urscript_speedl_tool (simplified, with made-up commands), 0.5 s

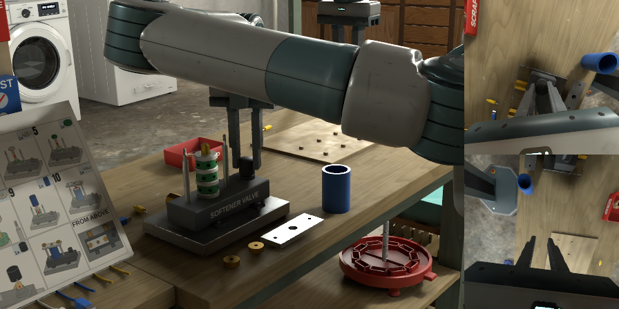R 238 313 1389, 0 100 0, -73 0 69, 32. L 11 437 1222, 0 100 0, 95 0 -30, 31. Base. Camera 538, -1 32 95, 100 4 0

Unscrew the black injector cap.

right: speedl(in_tool([0.000, 0.000, 0.000, 0.00, 0.00, 0.00]), a=5)
right: rq_move(192)
left: speedl(in_tool([0.001, 0.000, -0.001, 0.00, 0.00, -2.06]), a=5)
left: rq_move(255)
set_base([0.000, 0.000, 0.000])
